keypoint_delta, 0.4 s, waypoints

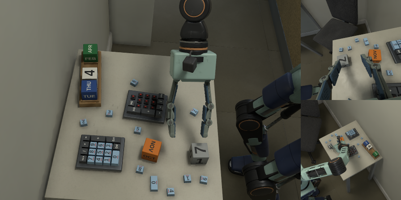R 137 713 433, 2 77 -63, -100 -1 -4, 64. Camera 800, 5 81 58, 100 -6 0

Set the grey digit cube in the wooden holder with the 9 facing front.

R532522490502482482502484482
